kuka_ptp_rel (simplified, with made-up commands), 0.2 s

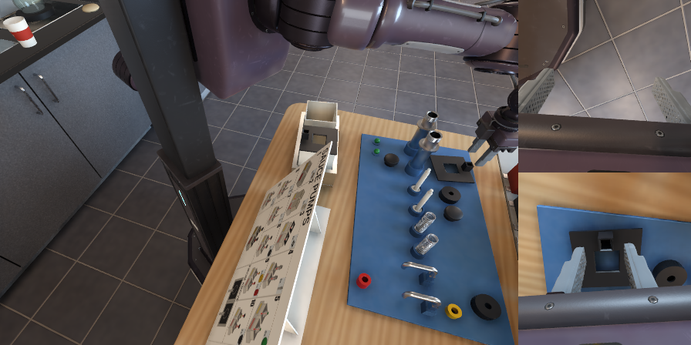R joints 79 46 -113 43 -63 16 -43, 546 -491 860, 0 0 -100, -70 -72 0, 42. L joints -38 4 16 68 -15 -31 -3, 60 329 544, 0 0 -100, 0 100 0, 110. Torso joints 811. Base. Camera -268 -519 1478, 38 50 -78, 77 -63 -3

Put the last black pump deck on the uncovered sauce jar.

R: PTP_REL {A1 -1.73, A2 -1.05, A3 0.32, A4 -1.83, A5 1.02, A6 0.39, A7 0.99}
